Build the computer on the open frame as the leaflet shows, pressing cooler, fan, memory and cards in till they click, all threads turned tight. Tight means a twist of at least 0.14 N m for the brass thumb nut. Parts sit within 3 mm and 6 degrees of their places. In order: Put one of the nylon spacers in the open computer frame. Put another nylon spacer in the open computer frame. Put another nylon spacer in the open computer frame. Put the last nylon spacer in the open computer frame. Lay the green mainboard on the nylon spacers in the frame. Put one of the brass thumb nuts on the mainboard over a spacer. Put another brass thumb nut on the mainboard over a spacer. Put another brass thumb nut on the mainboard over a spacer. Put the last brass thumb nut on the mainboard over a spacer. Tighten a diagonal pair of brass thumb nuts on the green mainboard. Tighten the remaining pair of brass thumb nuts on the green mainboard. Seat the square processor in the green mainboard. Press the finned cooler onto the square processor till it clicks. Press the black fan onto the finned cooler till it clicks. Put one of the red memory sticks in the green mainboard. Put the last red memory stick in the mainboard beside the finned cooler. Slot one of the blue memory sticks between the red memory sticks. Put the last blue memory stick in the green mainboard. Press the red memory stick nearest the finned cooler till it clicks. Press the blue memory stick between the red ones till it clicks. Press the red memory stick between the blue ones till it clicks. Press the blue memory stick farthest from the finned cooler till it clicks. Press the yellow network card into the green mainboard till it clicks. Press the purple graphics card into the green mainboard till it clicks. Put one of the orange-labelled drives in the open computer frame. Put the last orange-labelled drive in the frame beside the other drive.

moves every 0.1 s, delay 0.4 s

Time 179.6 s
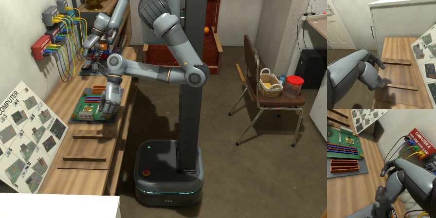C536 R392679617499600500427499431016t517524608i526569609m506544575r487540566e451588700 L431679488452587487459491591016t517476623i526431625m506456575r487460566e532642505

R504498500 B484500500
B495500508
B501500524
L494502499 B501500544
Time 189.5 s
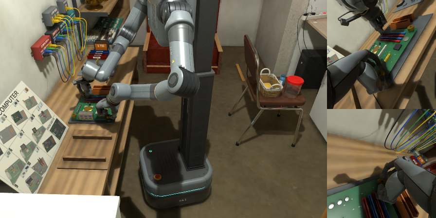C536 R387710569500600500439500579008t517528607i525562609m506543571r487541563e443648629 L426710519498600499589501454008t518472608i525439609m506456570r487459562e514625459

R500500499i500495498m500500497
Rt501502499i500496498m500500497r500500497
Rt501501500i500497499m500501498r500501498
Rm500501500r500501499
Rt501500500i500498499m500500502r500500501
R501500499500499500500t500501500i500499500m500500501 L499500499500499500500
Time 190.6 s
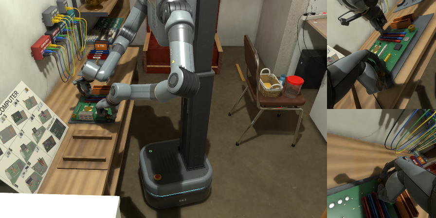C536 R387710569500600500439500579008t517529608i525562609m506544568r487541560e443648629 L426710519498600499589501455008t518472608i525439609m506456573r487459564e514625459

R499500501500450500500t500496500i500503499e488482549 L502499500500450501500t500502500i500497500e531545550
R499500503499446499500i500502500 L502499500499445501500i500497500m500500501r500500501
R498500502499446499500i500502501m500500501r500500501e485470546 L501499501499445500500t500499500e509541562
R497500499499446500500t500501501m500499504r500499504 L501500501499446500500m500500502r500500502
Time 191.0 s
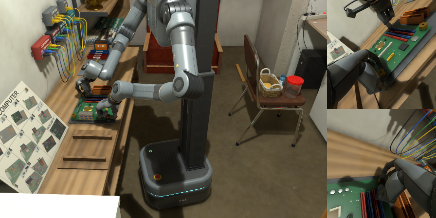C536 R386710569500600500421499561011t517526607i526564609m506544567r487541559e441647634 L426710518499600498598500478012t517474608i526436609m506456573r487459564e519630463

R497500498499446500500t500504500i499496500m500500508r500499507e482463530 L501501501499446500500t500495500i500505500
R498500498499446499500t500505500m500500507 L501500502499445500500t500497499i500504499
R498499499499451499500t500505500 L501499503499451500500t501488496i499511495m500500498r500500498e475515555
R498499500499461499500 L500499503500461500500t501498499i500503499m500501500r500501500
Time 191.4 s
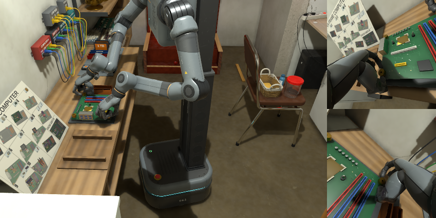C536 R386710569499600500401499486016t517523607i526567609m506544567r487541560e436637654 L427710518500600498584501554015t517476608i526433609m506456573r487459565e528648486

R498499499499479500500t500500499i500498499 L500500501500478500500t501491497i499510496m500500498r500500498
R499499499500500500500t501507496i499490495m500500498r500500498 L500500500500499500500t503484493i499516491m500500497r500500497
R500499500500521500500t502516493i499484491m500500497r500500497 L500500499499522500500t503483492i499517490m500500497
R501499501500540500500t502513495i499488494m500500497e523534500 L499500498499540500500t503484493i499516492m500500497r500500497e520491455
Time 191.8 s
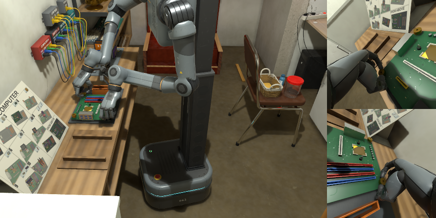C536 R386710568500600500437500422009t517528608i525563609m506544575r487540566e427622662 L428710519500600498525501597006t517470607i525438608m506456574r487459566e521658512

R501498501500551500500t502509497i499491496m500500497r500500497 L499500498500551500500t502488495i499512494m500500497r500500497
R500498501500554501500t503506498i499493497m500500497r500500497 L499500498501554499500t502492497i499509496m500500497
R501499501500555501500t503504498i500494497m500500497r500500497e518536471 L499501499500554499500t501494498i499507497m500500497r500500497e511471436
R501499502501555501500t503503499i500495498m500500497r500500497 L498501500500554500500t501496499i500505498m500500497
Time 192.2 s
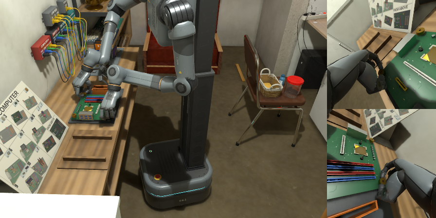C536 R386711568500600500430500429005t516530606i525560608m506544573r487540564e427621663 L428710518500600498534502594005t517470607i525439608m506456571r487459563e521658514

R501499501501555501500t502502499m500500497 L498501500501555500500t501498499i500503498m500500497r500499498
R502499501501555501500t502502499i500497499m500500497r500501497e513524450 L499501501501555500500t501498499i500502499m500499498e478454440
R503499500501550501500t501501499i500498499m500500499r500500499 L499501501501550500500t500499500i500501500m500499500
R502499500501540501500t499500500i500500499m500500502r500500501 L499501501501540499500t499500500i500501500m500500502r500501501
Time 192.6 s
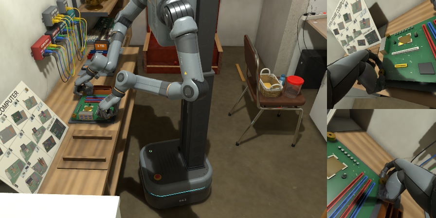C536 R386710569500600499400500500006t516530607i525561608m506544569r487540561e436637655 L427710518500600497591502542006t517470607i525439609m506456567r487459559e528650489

R502499500500523500500t499499500i500501500 L500500500501522499500t500501500i500499500
R501499500500501500500t500498500i500501500 L501500500501501500500t500502500
R500499500501479500500t500497500i500502500r500500501e494494521 L501500500500479500500t500503500i500498500
R499500500500460500500t500497500i500503500 L502500500500460500500t500503500i500497500
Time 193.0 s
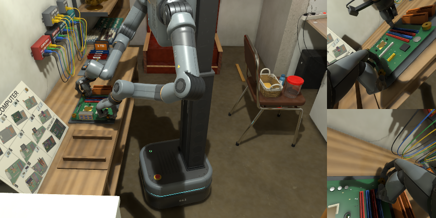C536 R387710569499600500427500568007t517529607i525562609m506544566r487541558e442647636 L426710518499600497595501469007t517471607i525439609m506455565r487458558e520632465

R499500500500449500500t500495500i500504499e487481550 L502499499500449501500t500503500i500496500e533546552
R499500501500446500500t500497500i500503500m500500501r500500501 L502499499499446501500t500501500i500496500m500500502r500500502
R498500500499446499500t500499500m500500503r500500504e485470546 L501499500499445500500m500500503r500500503e509540563
R497500499499445499500m500500505r500500505 L501500501499445500500m500500505r500500505
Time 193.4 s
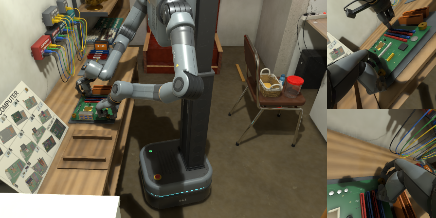C536 R386710569500600500421499561009t517528607i525564609m506544569r487540560e442647634 L426710518499600498598500478011t517474607i525437609m506456567r487460559e519630463

R497499499499445499500t501504500i500496500m500500505r500500505 L501500501499445500500t501495500i500504500m500500506r500500506
R499499498499446499500e478460521 L501500502499446500500t500495500m500500505e479523563
R499499498499451500500t501504500 L501499502499451500500t500496500
R498499499499461500500 L500499502499460500500t500499499i500501499
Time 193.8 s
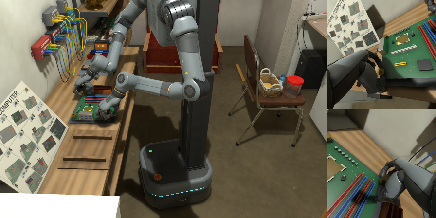C536 R386710569500600500401500486014t517524607i526567609m506544571r487540563e437638654 L428710518500600499584501554014t517475607i526433609m506456569r487460561e529648487

R498499499499478499500t500504499i499495498m500500499r500500499 L499500501500477500500t502492496i500508495m500500498r500500498
R498499499499499499500t501512495i499487493m500500497r500500497 L499500500500499500500t503484492i499515491m500500497r500500497
R500499500500521500500t502520491i498481489e514519503 L499499499499522500500t503484493m500500497e510497475
R500499501500540500500t502517492i499485491m500500497r500500497 L499499498499540500500t503482493i499515493m500500497r500500497
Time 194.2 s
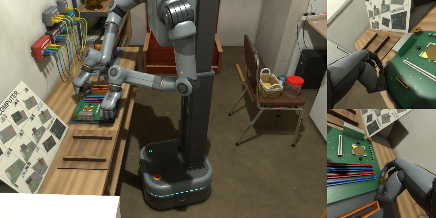C536 R386710568499600500437500423009t518528607i525563609m506544575r487540566e428622662 L428710518500600499525501597008t517471608i525437609m506456575r487460566e522658513

R500499501500551500500t504515494i499486493m500500497r500500497e527541491 L498499498500551500500t503483493m500500497r500500497
R500499502500554501500t504511495i499489494m500500497r500500497 L498500498500554500500t502485494i499513493m500500497e519477436
R500499502501555501500t503507497i499491496m500500497r500500497 L498500499500554500500t501488495i499510495m500500497r500500497
R501500502501555500500t502504498i499493497m500500497r500500497e516532461 L498501499500555499500t501492496i499507496m500500497
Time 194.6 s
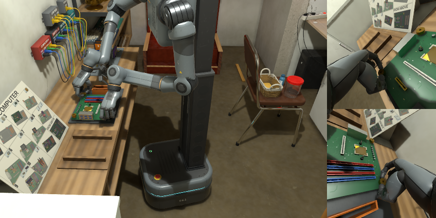C536 R386710568500600500430500429006t516530607i525561608m506544572r487540564e427621663 L428710518500600498534502594007t517470607i525438608m506456572r487460564e521659515

R501500502500555500500t502503499i500495498m500500497 L498501500500555499500t501494498i500505498m500500497r500499497
R502499501500554501500t502502499i500497498m500500497r500501498e513523451 L498501501501555500500t501496498i500503498m500500497e477455439
R503499501501549501500t501502499i500498499 L499501501501550500500t501497499i500502499m500500497r500499498
R502500500501539500500t501501499i500498499m500500501r500501501 L499500501501539500500t501498499m500499498r500499499
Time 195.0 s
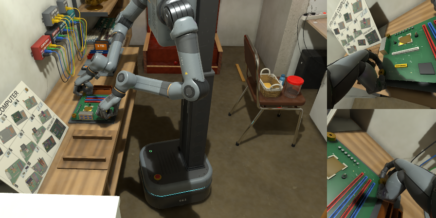C536 R386710569500600500400500501006t517530607i525561609m506544568r487540560e437638655 L427710518499600497591502542006t517470607i525438608m506456568r487460560e529650490

R502500500500526500500i500499499m500500503r500500502 L500500501500526500500t500497499m500499500
R502499500500511500500t501500500m500500504r500500503 L500500500500512500500t500496499i500504499
R501499500i500499500m500500503r500499503 Lr500499500
Rm500500503r500499503 Li500503499m500500499
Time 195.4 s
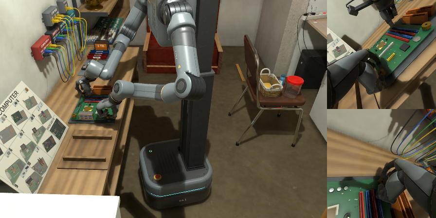C536 R387710569499600500427500569007t518529608i525561609m506544565r487541558e443648636 L426710518498600498595501469007t517470607i525438608m506456564r487458557e521632465

Rr500500503 Lt500498500i500502500m500501500r500500501
R500500499i500499500m500500501r500500501 Lt500499500i500501500m500500501
R500500499500498500500i500500499m500500498r500501498 L500500500500498500500t500500499i500501500m500500501r500501500
R500500500500494500500t500499500i500501500m500500498r500500498 L500500500500494500500t500501500i500499500r500500499
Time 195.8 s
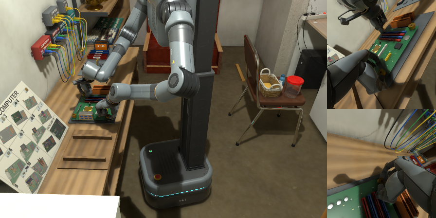C536 R387710569499600500440500580008t518529608i525562609m506544569r487541561e445649628 L426710518498600498589501454007t517470607i525438608m506455564r486457557e514625460

R500500500500489500500t500498500i500502500e496497512 L500500500500490500500t500502500i500498500
R499500500500477500500t500497500i500502500 L501500501500478500500t500503500i500497500
R498500500500461500500t500496500i500503499 L501500500500461500500t500503501i500497500e531538537
R498501501500450500500t500496500e487482550 L502499500500450500500t500502500
R499501502500446500500i500502500 L502499500499446501500i500498500m500501504r500501504
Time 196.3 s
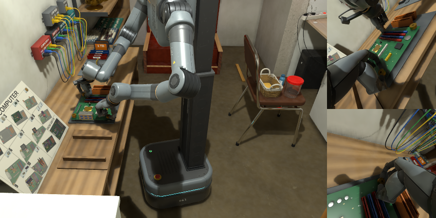C536 R387710569499600500436500577009t518528608i525563609m506544569r487541561e444649629 L426710518498600498591501458008t517471607i525438609m506455565r487458557e516627461

R498500501500445499500m500500501r500500501 L502500500499445500500m500501507r500501505e511540566
R498500500500446499500t499501500i500501500m500500504r500500503 L501500501499445500500i500499500m500501507r500501505
R498500499499446499500t499505500i499496500m500500506r500499505e481463531 L500500501499445500500t500496500i499504500m500500506r500501507e487528565
R498500498499445499500 L501500502500445500500
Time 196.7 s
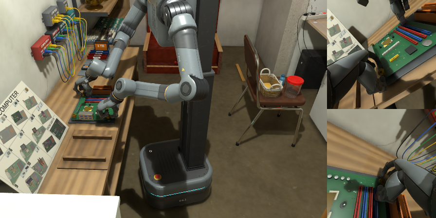C536 R386710569499600500407499536014t518525607i526566608m506544569r487541561e440645644 L427710518499600499600501506013t517474607i526434609m506455565r486458557e526640474

R497498499499451499500t500504500r500500503 L501499503500451500500t500497500i500501500e472514547
R498499499499461499500t500503500 L501500503499461499500t501495499i500504498m500500499r500500499e471508529
R498499498499478499500t500498500 L500500500499478499500t502487495i499513493m500500497r500500497
R499499499499500500500t501503498i500494497m500500499r500500499 L500500499499499500500t503480491i498519489
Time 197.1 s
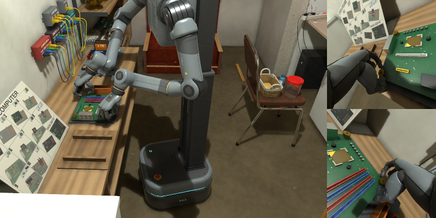C536 R386711569499600501409500457014t517525607i526566609m506544572r487540564e434631660 L428710518500600499564501576012t517474607i526434609m506457573r487459563e527655502

R500499500500522500500t501512495i499487493m500500497r500500497 L500499499500521500500m500500497r500500497
R501499501500540500500t502518492i499484490e525536500 L500499498500540500500t504482492i499517491m500500497r500500497
R501499501500551501500t502514494i499487492m500500497r500500497 L499500497500551500500t504485493i499515492m500500497r500500497
R501499501500555501500t503512495i499487494m500500497r500500497e523539479 L499500497500555500500t504487494i499512493m500500497r500500497
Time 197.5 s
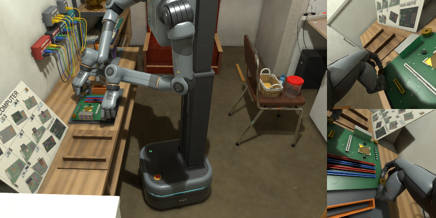C536 R386711568500600500447500415009t517528608i525563609m506544575r487540567e424618662 L428710519501600499514501599007t517470607i525437608m506456573r487459565e518659517

R501499501500555501500t503509496i499489495m500500497r500500497 L499500498500555500500t503490496i499509495m500500497r500500497
R501499502500555501500t503507497i499491496m500500497r500500497e516532461 L498500499500556500500t502492497i499507496m500500497
R501499501500555500500t503504498i500493497m500500497r500500497 L498500500500555500500t501494498i499505498m500500497r500499498
R502499501500555500500t503502499i500495498m500500497 L498501501500555500500t501495498i500504498
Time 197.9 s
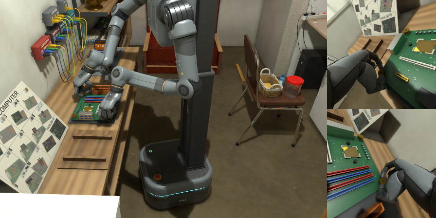C536 R386710568500600500412500452006t516530607i525561608m506544572r487540564e434631661 L428710518500600498559502580006t516470607i525438609m506456569r487459561e525656501

R503499500501550500500t501502499i500498499m500500499e511516450 L498500501501549500500t501498499i500502499
R502499500501541500500t499501500i500500499m500500502r500500502 L499500501501540500500t500499500i500501500m500500502r500501501
R501499500501522500500t499500500i500501500r500500502 L499500501501522500500t500501500i500499500m500500502
R501499500501501500500t500499500i500502500 L500499500500501500500t499502500i500498500
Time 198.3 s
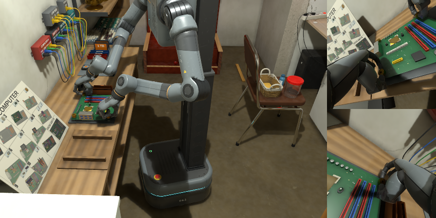C536 R386710569499600499405500530006t516529607i525561609m506544568r487541560e441644646 L427710518499600497599501513007t517470607i525438609m506456565r487459558e526641476

R500499501500479501500t500497500i500502500 L501499501500480500500t499502500i500497500e517518516
R499500501500460500500t500497500i500503500 L502499501500461500500t500503501i500497500
R499500500500449499500t500495501i500503500e487482550 L502499500500450500500t500502500
R498500500500446500500t500498500i500503500m500500501r500500501 L502500499500445500500e524545560
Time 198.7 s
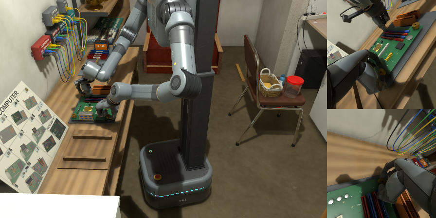C536 R387710569500600500435500576007t516529607i525562609m506544568r487540560e445649630 L426710518498600498591501459008t517471607i525438609m506456566r487459558e516627461

R498500500499446500500t501499500m500500503r500500503 L501500499499445500500i500498500m500500504r500500504
R498500499499445499500m500500505r500500504e483467541 L501500500499445500500m500500506r500500505e498535565
R498500498499446499500t501505500i499496500m500500505r500500505 L502500501499446500500t501495500i500504500m500500508r500500507
R498500498499445499500 L502500502499445500500t501494499i499506498m500500504r500500504
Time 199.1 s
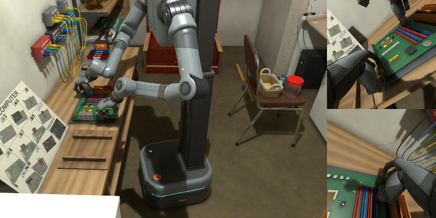C536 R386710569499600500406499535013t516526607i526565609m506544569r487541561e441645644 L427710518499600499600501507012t517474608i526434609m506456566r487460559e526640474

R499499499499451499500e473459510 L501499502499451500500t501499500i500501500m500500503r500500503e475515555
R498498499499460500500t501504498i500496498m500500499r500500499 L500499502499460500500t501497499i500503499m500500501r500500501
R498499499499478499500t502512495i499489494m500500497r500500497 L499500501499478499500t502489496i499511495m500500498r500500498
R499499499499499499500t503518491i499483489 L499500500500500499500t503480491i499519489m500500497r500500497
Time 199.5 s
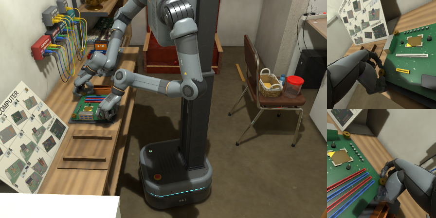C536 R386710569499600500410500457013t517525608i526566609m506544573r487540565e434632660 L428710518500600499564501577012t517474607i526434609m506456572r487460564e527655501

R500499499500521500500t502516493i499486492m500500497r500500497 L499500499500522500500t503480490m500500497r500500497
R500499500500540500500t502516493i499486493m500500497r500500497e526537499 L499500498500540501500t503481491i498517490m500500497r500500497e521491455
R500498501500551500500t503513495i499488495m500500497r500500497 L499500498500551500500t504484493i499515492m500500497r500500497
R500499502501555501500t503510496i499490496m500500497r500500497e523539479 L498500498499554500500t504487494i499513493m500500497r500500497e518478436
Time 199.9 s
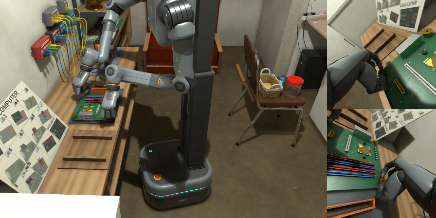C536 R386711568500600500446500416007t518529607i525562608m506544573r487540565e425618662 L428710519500600499514501599007t517471607i525438608m506456574r487460566e519659519

R500499502501556501500t503507497i500493497m500500497r500500497 L498500498500555500500t503490496i499510495m500500497r500500497
R500499502500555500500t502504497i499495497m500500497 L498501499500556500500t502492497i499508496m500500497
R501499501500555500500t502503498i500496498m500500497r500501498e514527454 L498501500500555500500t501494497i499506497m500500497r500499498e490459437
R501499500501554500500t502502499i500498499 L498501502500555500500t501495498i500505498m500500497r500499498
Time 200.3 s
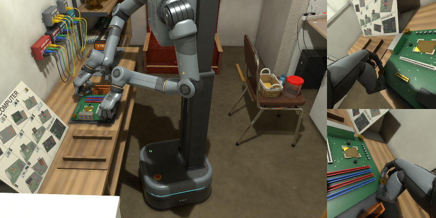C536 R386710568500600499413500451005t516531607i525561608m506544569r487540562e434631661 L428710518500600498559502581006t516470607i525438608m506456570r487460562e526656504

R502499500501549501500t501502499i500499499r500502499 L498501502500550499500t501496499i500504499
R502499500501539501500t501501499m500500501r500501501 L499500501501540499500t501497499i500503499m500499498r500499499
R502499500500526500500i500500499m500500503r500500503 L500500500501527500500
R501500500500511500500m500500504r500499504 L500500500500512500500m500499500r500499500
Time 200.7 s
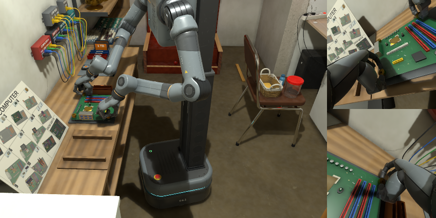C536 R386710569500600499405500530006t517530607i525561609m506544566r487541558e442645646 L427710518499600497599502514007t517470607i525438608m506456566r487459559e527642477

R500500500t501500500m500500504 L501500500500503500500t500498500i500502499m500500501
R500499499500500500500t501502500i500498500 Lm500500502r500500501
Rt501503499i500497499m500500499r500500499
R500500499500499500500t500502499i500498499m500500499r500500499 Lt500499500i500501500
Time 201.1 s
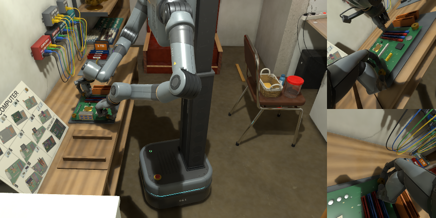C536 R387710569499600500438500578007t517529607i525562608m506544566r487542559e446650628 L426710518498600498590501456007t518471607i525438608m506455564r487458557e515626460

R500500500500497500500t500499500i500500499r500500499e496498504 L500500500500498500500t500500499m500500499r500500499
R500500500500494500500i500501500r500500501 L500500500500494500500t500501500i500499500
R499499500500489500500t500498500i500502500 L500500500500489500500t500502500i500498500
R499500500500477500500t500497500i500503500 L501500501500478500500t500503500i500497500e519522519
